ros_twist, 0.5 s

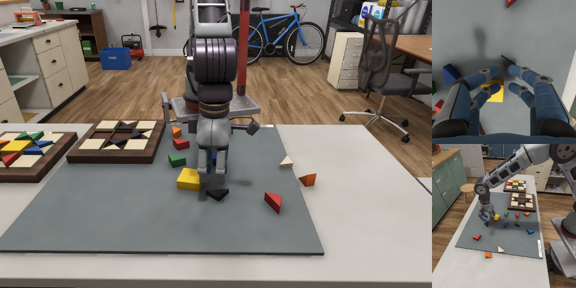R 905 -113 65, 0 -1 -100, 93 -37 0, 15, tips 18 -17 145, 18 15 146, -18 16 145, -18 -15 145. Camera 1404 -242 443, -83 22 -50, 26 97 0

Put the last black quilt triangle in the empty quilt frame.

twist: {linear: {x: 0.013, y: 0.010, z: -0.006}, angular: {x: 0.01, y: 0.01, z: 0.41}}
gripper: {position: 0.020}
thumb: {thumb_x: 0.000, thumb_y: -0.003, thumb_z: 0.002}
index: {index_x: 0.000, index_y: 0.009, index_z: 0.002}
middle: {middle_x: 0.000, middle_y: 0.006, middle_z: 0.002}
ring: {ring_x: 0.000, ring_y: -0.009, ring_z: 0.003}
